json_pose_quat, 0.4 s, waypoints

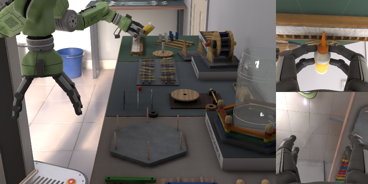R 462 -416 129, 0 0 -100, 89 45 0, 126, tips 18 -74 147, 18 74 147, -18 74 147, -18 -74 147. L 325 660 53, 81 31 -49, -36 93 0, 18, tips 18 18 130, 18 -16 130, -18 -24 130, -18 25 129. Base. Camera 951 -1079 503, -33 86 -39, 93 35 -1
{"right": {"position": [0.462, -0.416, 0.129], "rotation": [0.001, 0.523, 0.853, -0.001], "gripper": 0.126, "thumb": [0.018, -0.074, 0.147], "index": [0.018, 0.074, 0.147], "middle": [-0.018, 0.074, 0.147], "ring": [-0.018, -0.074, 0.147]}, "left": {"position": [0.325, 0.660, 0.053], "rotation": [0.496, -0.156, 0.849, 0.091], "gripper": 0.018, "thumb": [0.018, 0.018, 0.130], "index": [0.018, -0.016, 0.130], "middle": [-0.018, -0.024, 0.130], "ring": [-0.018, 0.025, 0.129]}, "base": [0.000, 0.000, 0.000]}

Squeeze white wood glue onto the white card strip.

{"right": {"position": [0.461, -0.416, 0.129]}, "left": {"position": [0.336, 0.628, 0.053], "rotation": [0.497, -0.155, 0.849, 0.090], "gripper": 0.003, "thumb": [0.019, 0.014, 0.128], "index": [0.018, -0.008, 0.126], "middle": [-0.018, -0.013, 0.126], "ring": [-0.018, 0.012, 0.124]}}
